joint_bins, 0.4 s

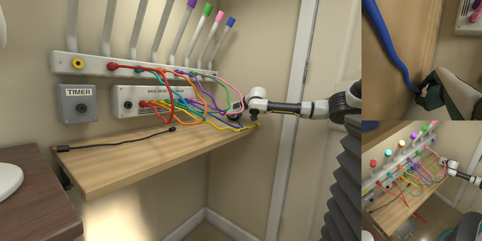R joints 8 46 89 4 -48 -17, 496 -621 793, 10 -79 -61, 97 20 -10, 7, tips 15 30 125, 15 60 126, 6 44 74, -10 40 66, -22 39 59. Torso joints 255. Base. Camera 334 400 979, 43 -88 -20, -89 -45 3

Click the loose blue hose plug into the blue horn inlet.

129 127 128 128 127 128 0 129 136 125 129 121 125 128 128 125 128 128 126 129 128 126 128 128 128 128
